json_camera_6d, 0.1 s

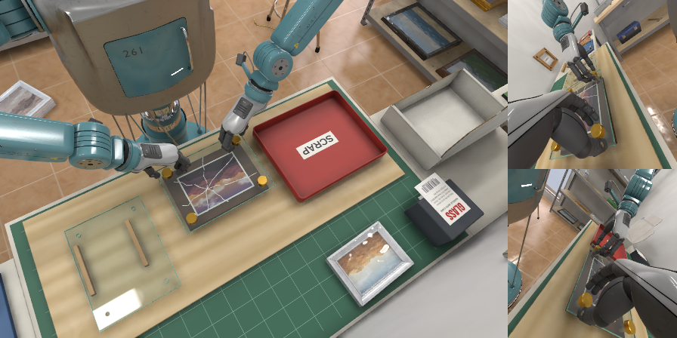R -207 6 765, -6 45 89, 94 -27 21, 34, tips 15 22 124, 24 72 125, 7 72 126. L -47 -79 819, -6 44 90, 59 -70 39, 34, tips 15 -22 124, 24 -71 126, 7 -71 125. Base. Camera 768, 6 -45 -89
{"right": {"position": [-0.207, 0.006, 0.765], "rotation": [-0.336, -0.851, 0.403, 0.940, -0.274, 0.205], "gripper": 0.034, "thumb": [0.015, 0.022, 0.124], "index": [0.024, 0.072, 0.125], "middle": [0.007, 0.072, 0.126]}, "left": {"position": [-0.047, -0.079, 0.819], "rotation": [-0.802, -0.558, 0.216, 0.595, -0.704, 0.388], "gripper": 0.034, "thumb": [0.015, -0.022, 0.124], "index": [0.024, -0.071, 0.126], "middle": [0.007, -0.071, 0.125]}, "base": [0.000, 0.000, 0.000]}

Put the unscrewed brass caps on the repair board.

{"right": {"position": [-0.207, 0.005, 0.765], "rotation": [-0.236, -0.875, 0.422, 0.970, -0.183, 0.162], "gripper": 0.035, "thumb": [0.015, 0.022, 0.124], "index": [0.024, 0.072, 0.125], "middle": [0.007, 0.072, 0.126]}, "left": {"position": [-0.045, -0.079, 0.819], "rotation": [-0.742, -0.618, 0.262, 0.669, -0.651, 0.360], "gripper": 0.034, "thumb": [0.015, -0.022, 0.124], "index": [0.024, -0.071, 0.126], "middle": [0.007, -0.072, 0.125]}, "base": [0.000, 0.000, 0.000]}
